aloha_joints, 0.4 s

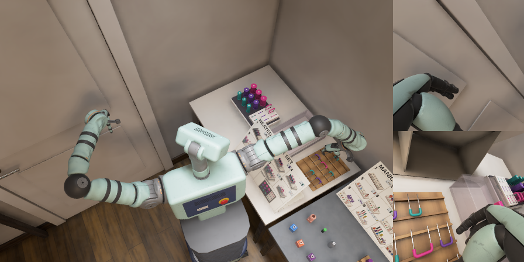R joints 17 117 -114 73 5 80 1, 15 -686 124, -16 -13 -98, 72 66 -20, 34, tips 13 7 105, 13 71 105, 5 37 62. L joints 5 135 13 112 131 -58 49, 440 330 414, 0 0 -100, -100 0 0, 81, tips 13 10 103, 18 -89 104, 3 -90 105. Torso joints 275. Base. Camera -431 72 1617, 49 -9 -87, -32 -95 -8
[0.081, 2.357, 0.218, 1.951, 2.290, -1.016, 0.864, 1.00, 0.013, 0.010, 0.103, 0.018, -0.089, 0.104, 0.003, -0.090, 0.105, 0.293, 2.038, -1.983, 1.278, 0.094, 1.398, 0.018, 0.42, 0.013, 0.007, 0.105, 0.013, 0.071, 0.105, 0.005, 0.037, 0.062, 0.275, 0.000, 0.000, 0.000]

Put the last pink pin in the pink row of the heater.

[0.081, 2.358, 0.218, 1.951, 2.289, -1.016, 0.864, 1.00, 0.013, 0.010, 0.103, 0.018, -0.089, 0.104, 0.003, -0.090, 0.105, 0.211, 1.865, -2.121, 1.221, 0.519, 1.508, -0.011, 0.42, 0.013, 0.008, 0.105, 0.013, 0.071, 0.105, 0.005, 0.037, 0.062, 0.275, 0.000, 0.000, 0.000]
